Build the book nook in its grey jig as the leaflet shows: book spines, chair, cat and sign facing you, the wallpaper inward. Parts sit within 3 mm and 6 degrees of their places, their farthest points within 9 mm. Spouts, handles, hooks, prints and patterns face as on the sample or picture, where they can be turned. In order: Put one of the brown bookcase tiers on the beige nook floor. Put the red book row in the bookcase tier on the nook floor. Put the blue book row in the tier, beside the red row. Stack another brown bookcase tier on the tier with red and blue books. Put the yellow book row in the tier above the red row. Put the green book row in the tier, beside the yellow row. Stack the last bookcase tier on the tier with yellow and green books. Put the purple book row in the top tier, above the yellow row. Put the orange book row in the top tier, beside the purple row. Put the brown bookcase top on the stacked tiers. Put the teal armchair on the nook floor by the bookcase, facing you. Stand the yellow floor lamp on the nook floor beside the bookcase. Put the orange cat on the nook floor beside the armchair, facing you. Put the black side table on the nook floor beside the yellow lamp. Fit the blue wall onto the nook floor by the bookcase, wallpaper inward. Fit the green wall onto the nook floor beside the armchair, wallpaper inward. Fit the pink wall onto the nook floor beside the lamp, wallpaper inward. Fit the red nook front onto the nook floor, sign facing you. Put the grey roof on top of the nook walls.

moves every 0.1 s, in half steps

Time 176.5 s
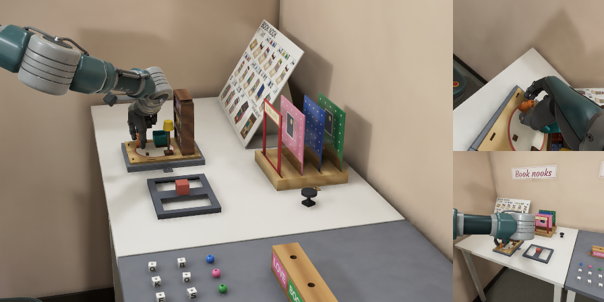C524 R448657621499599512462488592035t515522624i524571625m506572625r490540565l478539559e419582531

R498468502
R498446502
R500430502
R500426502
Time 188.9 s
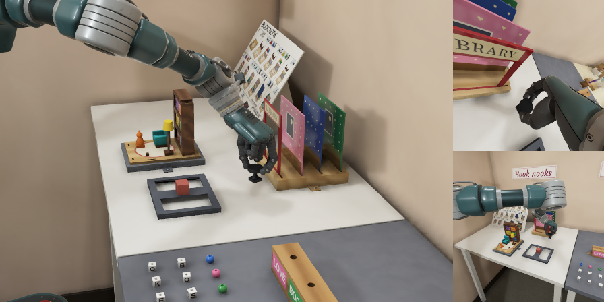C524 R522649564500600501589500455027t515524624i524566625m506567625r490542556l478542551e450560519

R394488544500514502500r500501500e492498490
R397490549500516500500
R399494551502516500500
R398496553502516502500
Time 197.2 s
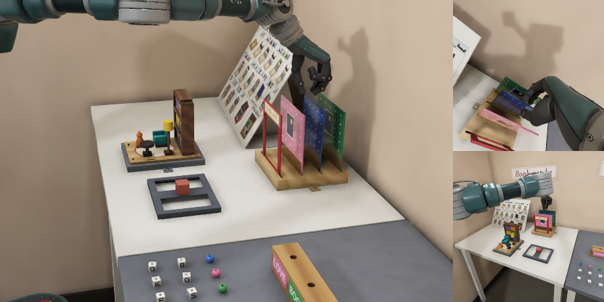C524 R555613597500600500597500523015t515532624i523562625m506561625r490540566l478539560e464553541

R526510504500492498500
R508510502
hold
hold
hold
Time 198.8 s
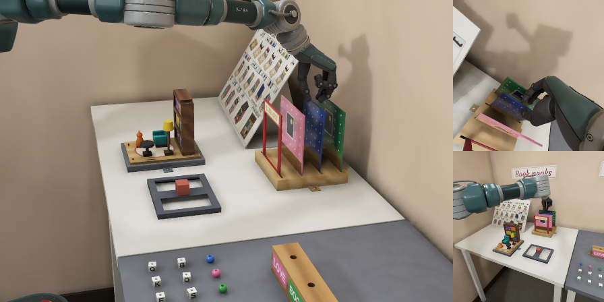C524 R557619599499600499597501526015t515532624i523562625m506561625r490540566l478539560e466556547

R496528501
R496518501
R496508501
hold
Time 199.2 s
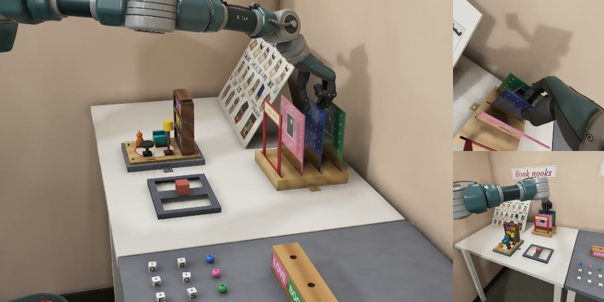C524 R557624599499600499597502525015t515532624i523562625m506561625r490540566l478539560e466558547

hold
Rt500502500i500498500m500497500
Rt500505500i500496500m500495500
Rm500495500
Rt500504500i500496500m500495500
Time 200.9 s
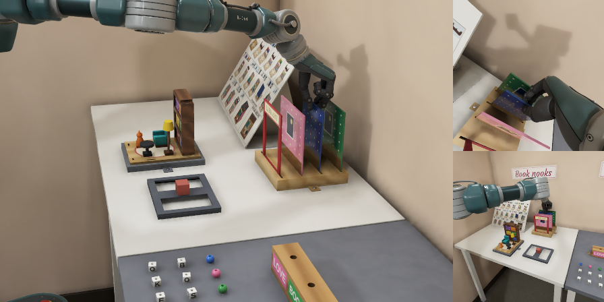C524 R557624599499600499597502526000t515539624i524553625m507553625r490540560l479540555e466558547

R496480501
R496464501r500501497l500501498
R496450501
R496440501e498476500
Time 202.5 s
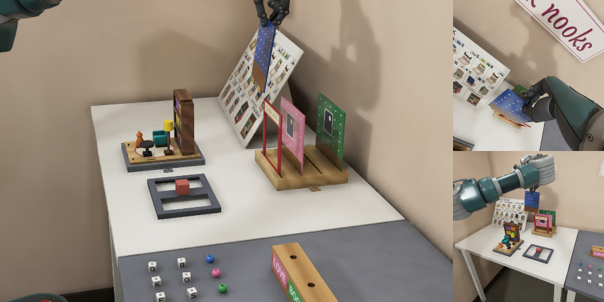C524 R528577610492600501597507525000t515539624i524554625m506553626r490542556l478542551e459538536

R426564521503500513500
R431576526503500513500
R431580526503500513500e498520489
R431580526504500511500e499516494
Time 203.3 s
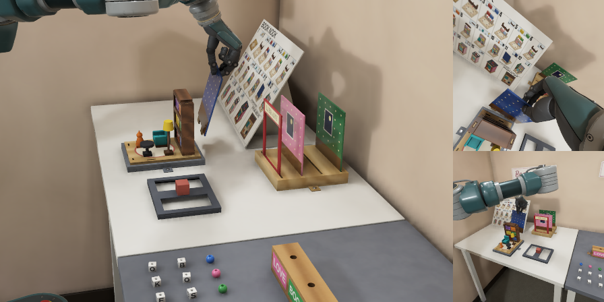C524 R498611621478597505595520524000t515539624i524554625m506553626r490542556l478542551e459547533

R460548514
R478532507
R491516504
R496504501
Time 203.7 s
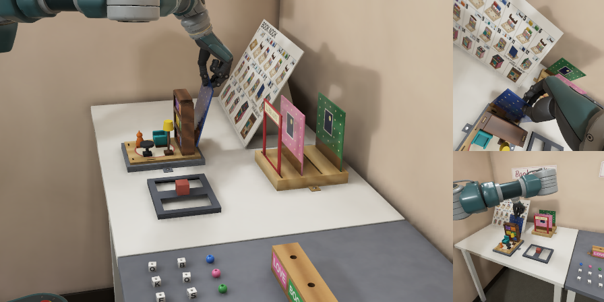C524 R494618622477597506595521524000t515539624i524554625m506553626r490542556l478542551e460550534

hold
hold
hold
hold
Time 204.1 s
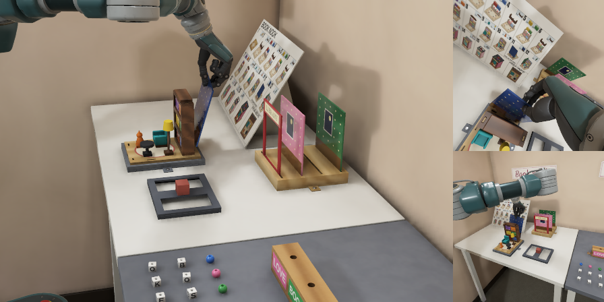C524 R494618622477597505595521524000t515539624i524554625m506553626r490542556l478542551e460550534

Rt501515495m500491495r500501500
hold
hold
hold
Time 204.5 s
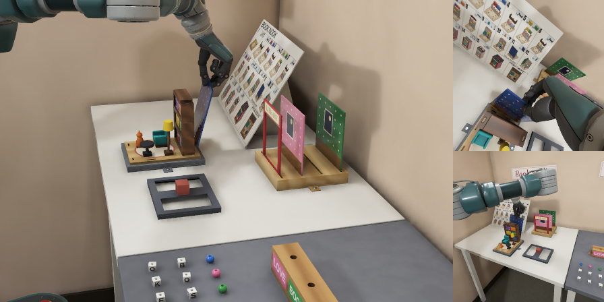C524 R494618622477597505595521524000t515539624i524554625m508552625r490543556l478542551e460550534

hold
R498498500
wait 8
R496500501498498500500
R494502501498496500500
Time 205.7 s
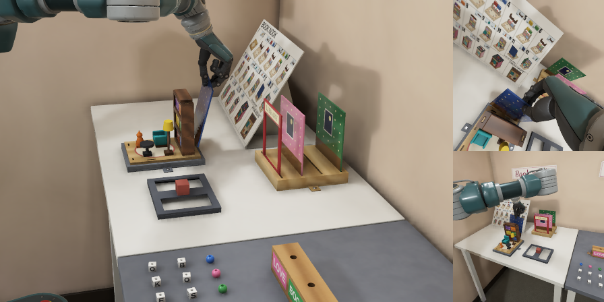C524 R494618622477597505595521525000t515539624i524554625m508552625r490543556l478542551e460550534

R492504500498494498500
R490504500498492498500
R490504500498492498500
R492504500498494500500
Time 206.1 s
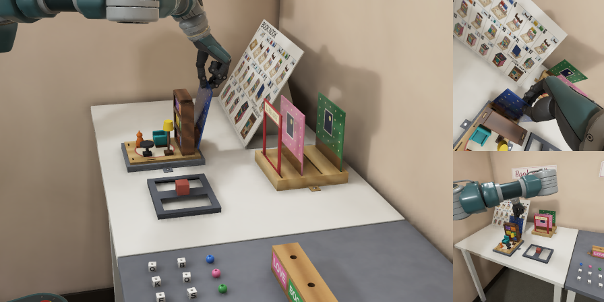C524 R492619622479598502593520530000t515539624i524554625m508552625r490543556l478542551e460550533

R494502501500496500500
hold
hold
hold
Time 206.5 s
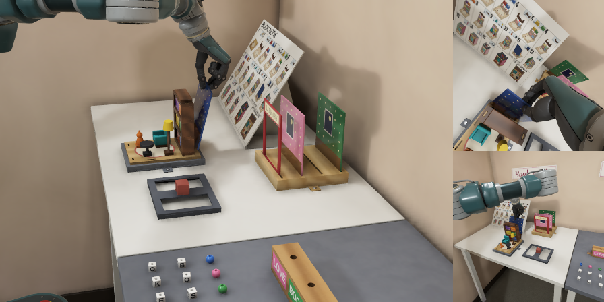C524 R492619622478598502593520531000t515539624i524554625m508552625r490543556l478542551e459551533

hold
R498500502
hold
Ri498495498
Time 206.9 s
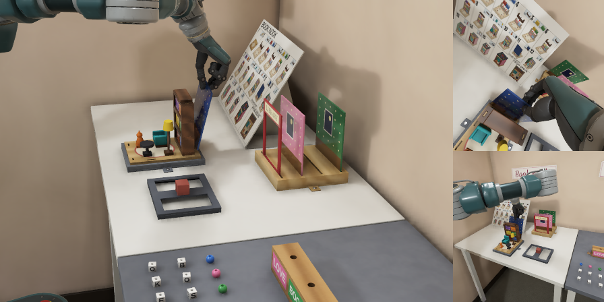C524 R492619622478598502593520531000t515539624i524554625m508552625r490543556l478542551e460551533

hold
hold
hold
hold
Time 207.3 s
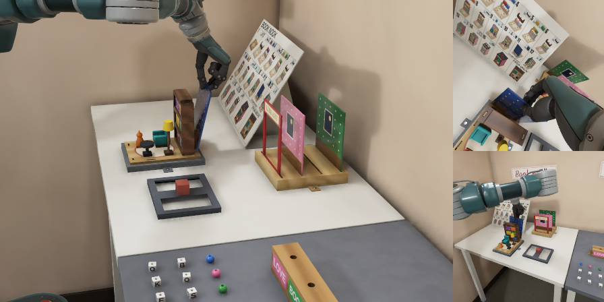C524 R492619622478598502593520531000t515539624i523554625m508552625r490543556l478542551e460551533

hold
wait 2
R498498502502494500500
R498500502503490503500m498490494
hold
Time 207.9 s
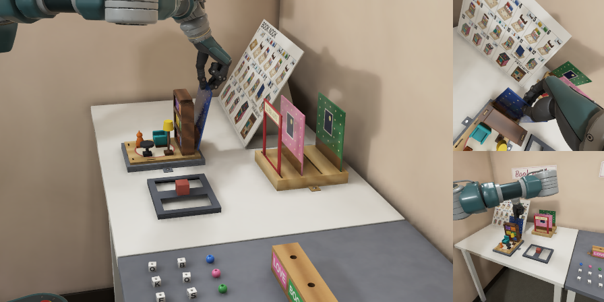C524 R492620622477597503591521535000t516539624i523554625m507552625r490543556l478542551e459551532

R496502499
R496502501
R496502501e501494504
R498502500
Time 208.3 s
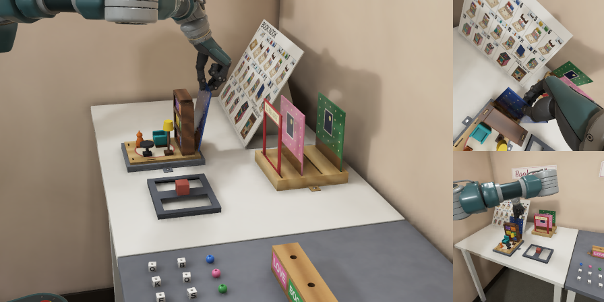C524 R492620622477597503591521536000t516539624i523554625m507552625r490543556l478542551e459551532

R498500498i500494498m498491495
R499500496
R497500495
hold
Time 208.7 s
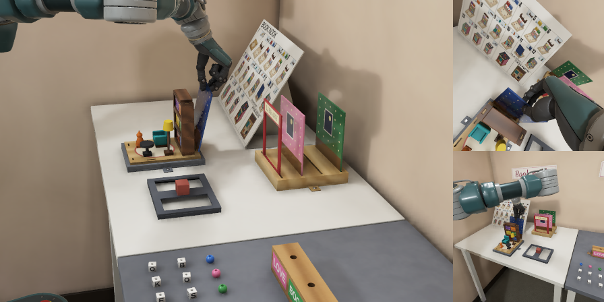C524 R492620621477597503591521535000t516539624i524554625m506552625r490543556l478542551e459550532

R496502501
hold
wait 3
Rt499516494m499492496
hold
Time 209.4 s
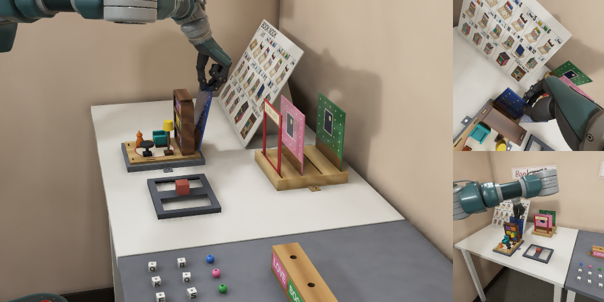C524 R492620621477597503591521535000t516539624i524554625m506552625r490543556l478542551e459550532

hold
R498498502
R498494502
R497494503502498500500
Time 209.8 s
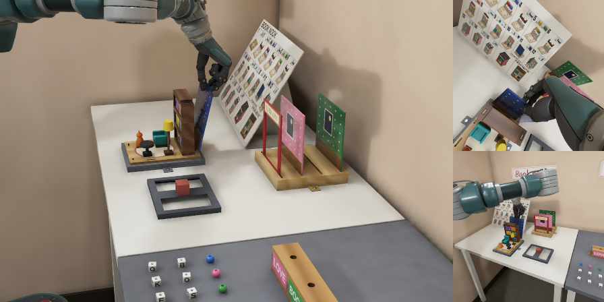C524 R493620621477597503591521535000t515539624i524554625m506552625r490543556l478542551e459550532

R495496503503496503500
hold
R498500502
R498502502
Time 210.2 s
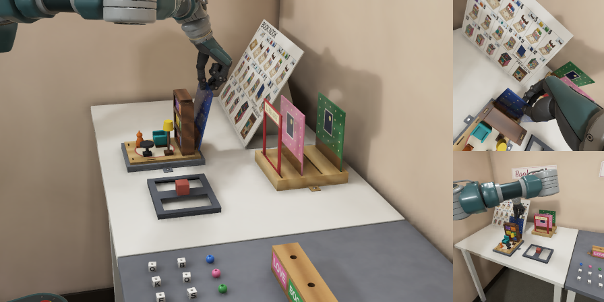C524 R492620621475597504590522537000t515539624i524554625m506552625r490543556l478542551e459551532

R498502502
R496502499
R497500497
R497500495
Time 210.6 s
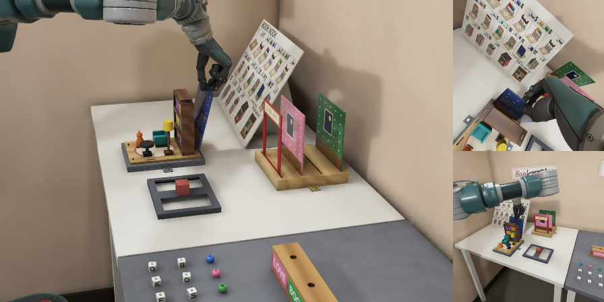C524 R492620621475597504590521537000t515539624i524554625m506552625r490543556l478542551e459551531

hold
R498502500
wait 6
R496498501
R498496502
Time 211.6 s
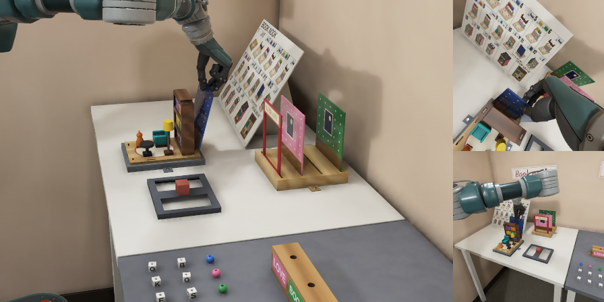C524 R492620621475597504590522537000t515539624i524554625m506552625r490543556l478542551e458551531

R495496503498502500500
R494496507498504498500
R494498507498504498500
R495500503
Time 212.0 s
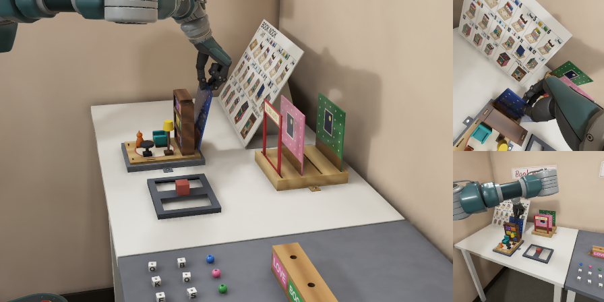C524 R492620622476597503591521535000t515539624i524554625m506552625r490543556l478542551e459550532

R496502499
R498504500
R498502500
R498500498
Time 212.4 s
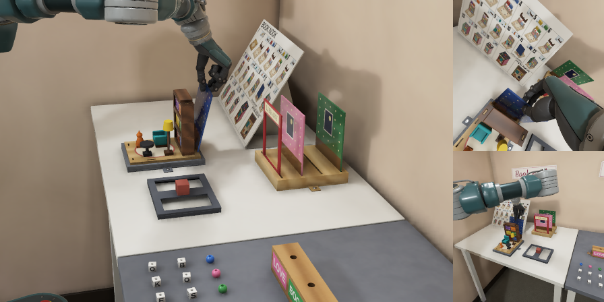C524 R492621621476597503591521535000t515539624i524554625m506552625r490543556l478542551e459551532

hold
R498498498
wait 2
R496500501
hold
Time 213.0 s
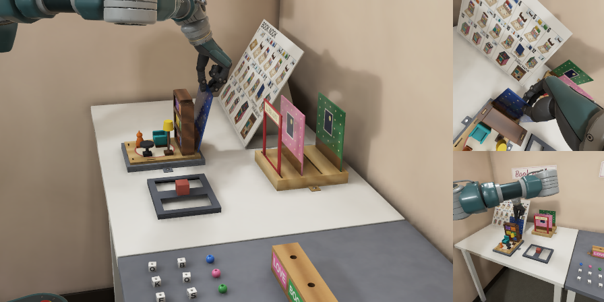C524 R492621621476597503591521535000t515539624i524554625m506552625r490543556l478542551e459551532

hold
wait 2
R495500503496500499500
R494500507495500497500
R487500512493498494500
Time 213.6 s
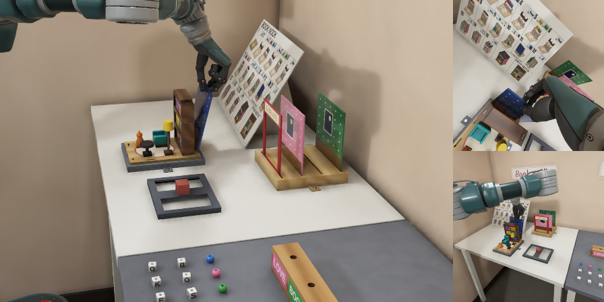C524 R492621621477597501592521534000t515539624i524554625m506552625r490543556l478542551e460551533

R481500514492498490500
R474500515491498486500
R472500514493498484500
R470500506498498483500
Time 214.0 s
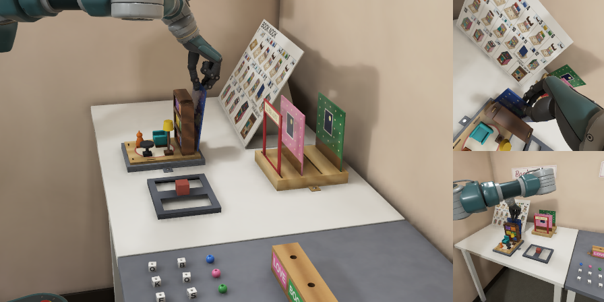C524 R488621624488599495593513535000t515539624i524554625m506552625r490543556l478542551e461550537

R468500497502500482500
R469502493503500484500i498493498
R475502494503500488500
R486502497501500494500e497498495
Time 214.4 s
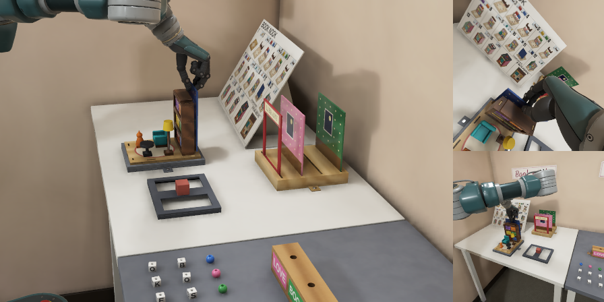C524 R483621623499600498594502535000t515539624i524554625m506552625r490543556l478542551e461551535

R494502499500500498500
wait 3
Rt500508497i499497498m500496498
Rt500501500i500499500m500499500
Rt500499500i500501500m500501500
Rt500499500i500502500m500502500
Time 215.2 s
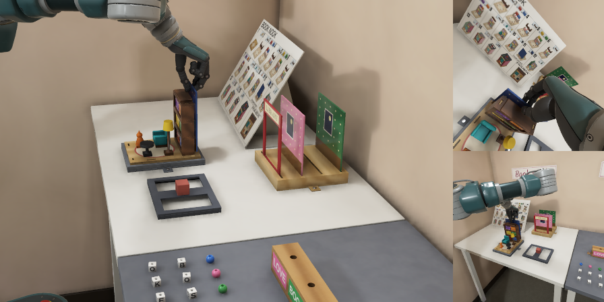C524 R483621623499600498594502535002t515537625i524554626m506553625r490543556l478542551e460550535

Rt500498500i500503500m500503500
R498500502t500498500i500503500m500503500
Rt500496500i500505500m500506500r500500503l501498502
Rt500497500r500499504l500499502
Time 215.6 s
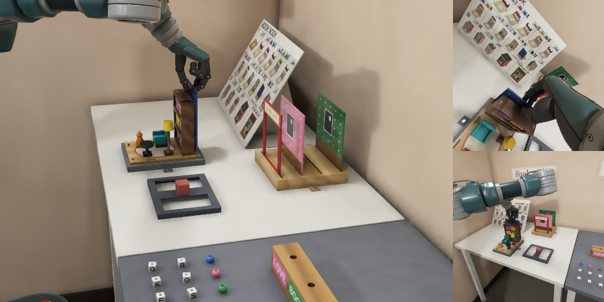C524 R483621623499600498594502535007t515535625i524557625m506556625r490543556l478542551e460550535

Rr500498507l500499504
Rl500499503
R498490502r500501503l501498504
R497474503498500498500r500500502l501498503
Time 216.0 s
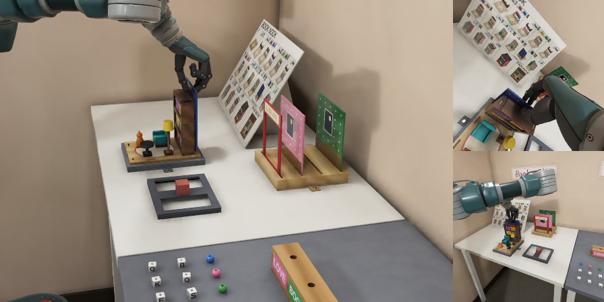C524 R483621623499600498594502535013t515533625i524561625m506560625r490541563l478540555e460550535

R495472503t500506500i500495500m500495500r500499503l501499504
R495484503
Rt500506500i500495500m500495500
Rt500506500i500495500m500495500
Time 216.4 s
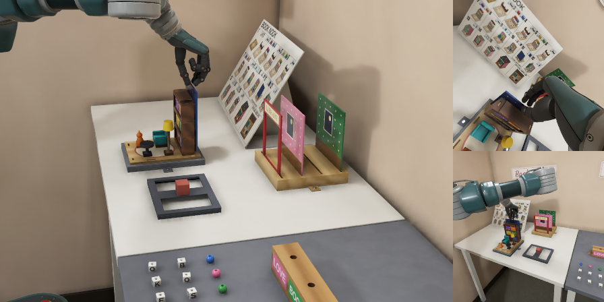C524 R483617624500600497594501535003t515538625i524556625m506556625r490540566l479539559e460549535

R498502502t500505500i500495500m500495500
R498504502t500502500i500497500m500499500
R496508499t501509496i499497498m500498498r500500499l500500499
R496512499r500500498l500501498
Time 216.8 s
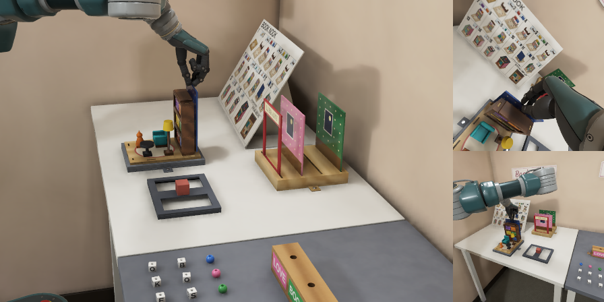C524 R483617624500600497594501535000t515540625i524554626m506553625r490540566l479539559e460549535

R496516499t501511496i499495498m500496498r500500497
R496516499t500509498r500501498l500501498
R496516499
R496516499
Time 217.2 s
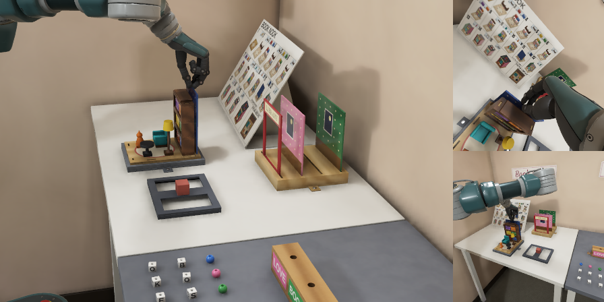C524 R483619624500600497594501535000t515541625i525554626m507552625r490541563l478540557e461550535

R496516499
R496514499
hold
hold
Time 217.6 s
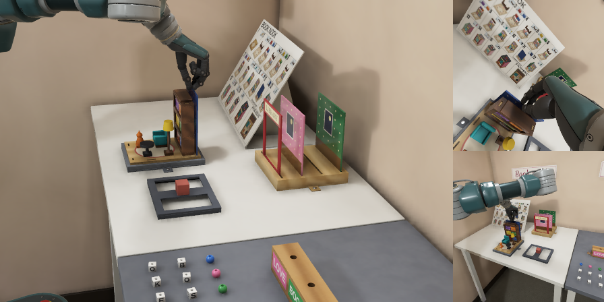C524 R483620624500600497594500535000t515541625i525554626m507552625r490541563l478540557e461550535

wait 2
R496506499500500500500t501505499i499497499m500499500
R496500501t500501500i500499500m500499500
R496500501t500499500i500501500m500501500
R496500501t500498500i500502500m500502500
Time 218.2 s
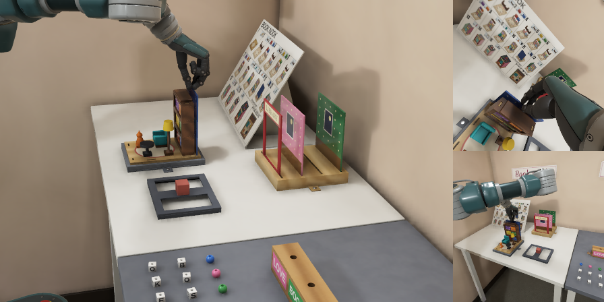C524 R483619624500600497594501535000t515540625i525555626m507552625r490541563l478540557e461550535

Rt500498500i500503500m500503500
Rt500497500i500503500m500504500
Rt500491499i500508500m500508500r500500501l500500501
Rt500492499i499506500r500500502
